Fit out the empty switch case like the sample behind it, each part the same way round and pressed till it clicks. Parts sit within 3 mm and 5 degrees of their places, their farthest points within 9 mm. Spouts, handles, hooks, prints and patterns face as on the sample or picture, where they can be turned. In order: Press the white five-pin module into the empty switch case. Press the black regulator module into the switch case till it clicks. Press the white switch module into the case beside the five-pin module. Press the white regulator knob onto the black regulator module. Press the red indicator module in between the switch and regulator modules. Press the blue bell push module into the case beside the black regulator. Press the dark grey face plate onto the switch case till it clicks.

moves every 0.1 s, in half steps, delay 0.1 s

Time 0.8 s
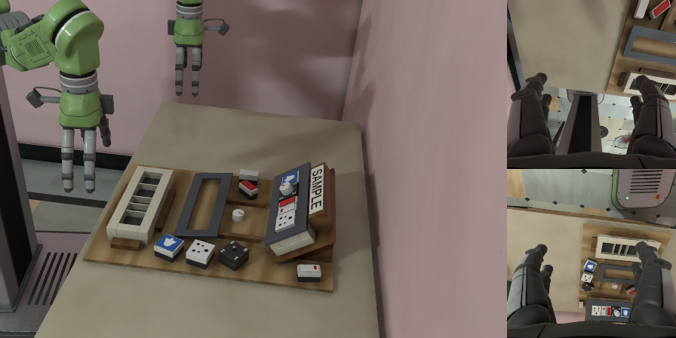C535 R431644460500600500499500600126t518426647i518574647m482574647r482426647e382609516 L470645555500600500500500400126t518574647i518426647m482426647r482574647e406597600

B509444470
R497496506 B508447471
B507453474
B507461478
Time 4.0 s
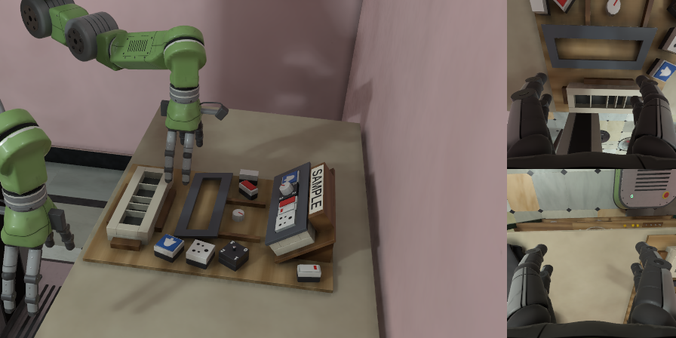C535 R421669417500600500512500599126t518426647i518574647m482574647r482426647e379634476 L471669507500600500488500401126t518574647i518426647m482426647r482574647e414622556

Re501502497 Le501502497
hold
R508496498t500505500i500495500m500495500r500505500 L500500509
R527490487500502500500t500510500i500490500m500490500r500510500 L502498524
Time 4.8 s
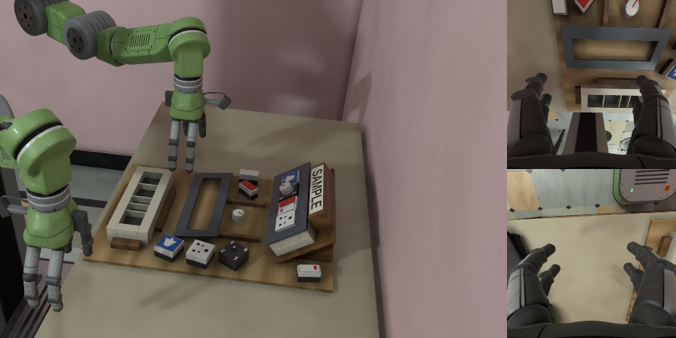C535 R432667416499600501515499599104t518440647i518560647m482560647r482440647e384632471 L473668519500600500488500401126t518574647i518426647m482426647r482574647e412623562

R576496538499508498500t500505500i500489500m500489500r500511500e532500492 L521484675
R572498545499508498500t500506500i500489500m500489500r500511500e530498497 L523484683
R568498549499508498500t500507500i500489500m500489500r500511500e524492503 L521484671e490500544
R566500553499508498500t500508500i500489500m500489500r500511500 L517488646e500508534
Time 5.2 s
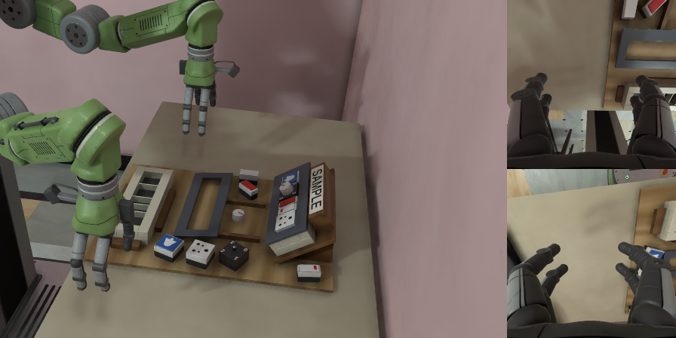C535 R448667424499600500521500598083t518447647i518546647m482546647r482454647e391630469 L477664554500600499488499401126t518574647i518426647m482426647r482574647e407624574

R562500555502508499500t500509500i500489500m500489500r500511500 L513494611
R561496558501508497500t500509500i500495500m500495500r500505500e529494507 L510494577
R559500561499508498500t500509500i500496500m500496500r500504500e528492510 L504496544
R557502562499506498500t500510500e529492511
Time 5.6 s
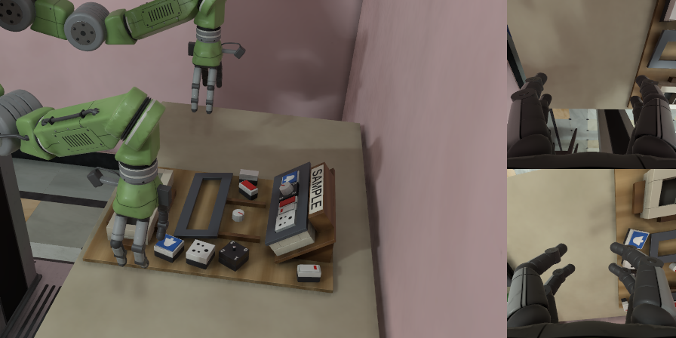C535 R461667436500600500526500596062t518458647i518536647m482536647r482464647e397630470 L480663574500600499488499401126t518574647i518426647m482426647r482574647e406625580

R557514562501508497500t500510498i500482496m500482496r500518496e533500509 L498500505
R559532561502508499500t500501500i500499500m500499500r500501500e529508511
R558550559502508499500t500501500
R556560556501506497500i500508501m500508501
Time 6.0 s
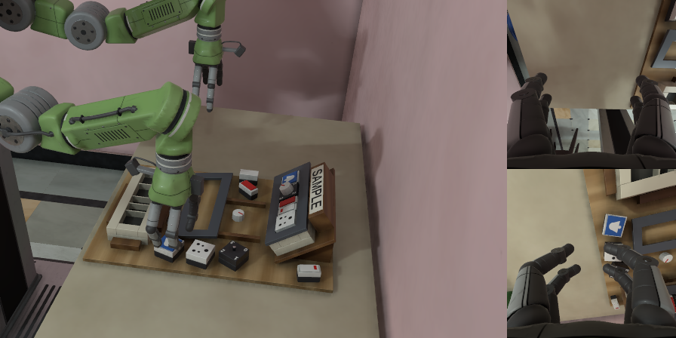C535 R474671449499600500531500595046t518466646i518528646m482528646r482472646e403629473 L480663576500600500488500401126t518574647i518426647m482426647r482574647e407624580

R549558548499506498500t500501500
R535544535499504498500
R518526520501504497500
R504510507
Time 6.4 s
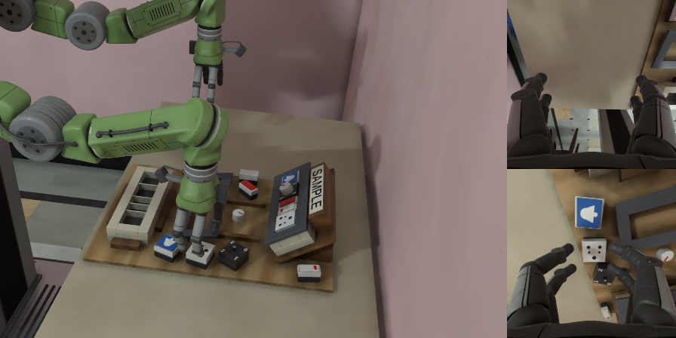C535 R483682458499600500535501594051t518467647i518534647m482534647r482467647e410635475 L480663576500600500488500401126t518574647i518426647m482426647r482574647e407624580

R500500500
hold
hold
hold
hold
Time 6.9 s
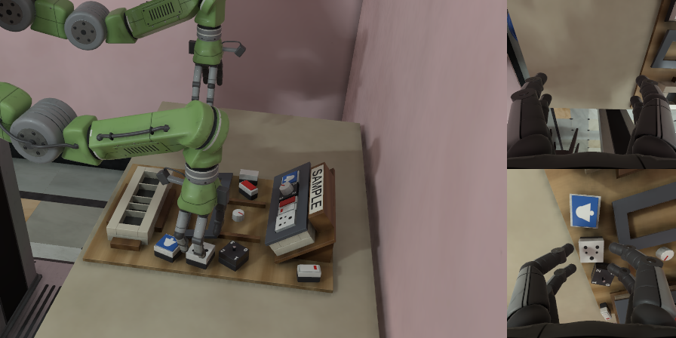C535 R484683458500600500536500593051t518467647i518534646m482534646r482466647e410636475 L480663576500600500488500401126t518574647i518426647m482426647r482574647e407624580

hold
hold
hold
R496498500 L496498500
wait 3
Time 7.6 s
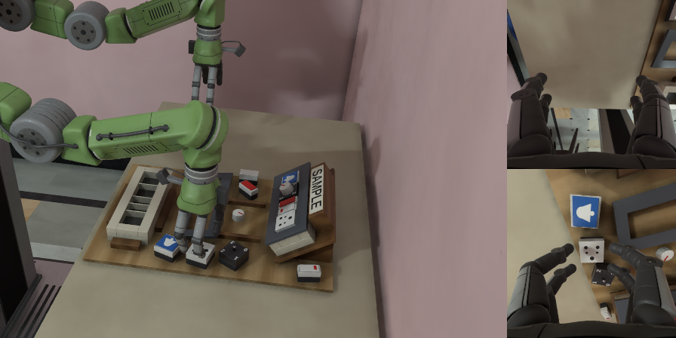C535 R483683458500600500536500593051t518467647i518534646m482534646r482466647e409636475 L479663576500600500488500401126t518574647i518426647m482426647r482574647e406624580

R498508501
R498518501
R498524501
R498522501
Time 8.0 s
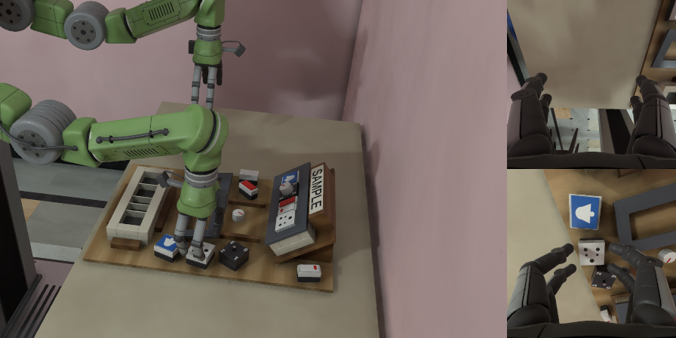C535 R483685458500600500536500593051t518467647i518534646m482534646r482466647e409637475 L479663576500600500488500401126t518574647i518426647m482426647r482574647e406624580

R498518501
R498512501t500503500i500497500m500497500r500503500
Rt500505500i500495500m500495500r500506500
Rt500505500
